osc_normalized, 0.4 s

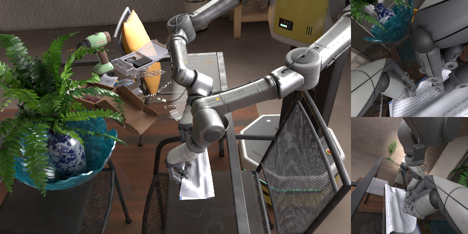R 761 53 777, 26 29 -92, 89 31 34, 0, tips 18 45 134, 18 57 136, 7 48 71, -11 45 63. L 844 76 736, -7 7 -100, -72 69 10, 0, tips 17 -44 135, 26 -53 135, 6 -52 135, -12 -52 132. Camera 1313 649 1554, -50 -61 -61, -73 67 -8

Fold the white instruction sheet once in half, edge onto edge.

[-0.004, 0.001, -0.014, 0.000, 0.000, 0.000, 1.00, 0.000, 0.004, -0.007, 0.000, 0.000, 0.000, 0.000, 0.000, 0.000, 0.000, 0.000, 0.000, 0.000, 0.002, 0.000, 0.000, 0.000, 0.000, 1.00, 0.000, 0.000, 0.000, 0.000, 0.000, 0.000, 0.000, 0.000, 0.000, 0.000, 0.000, 0.000]
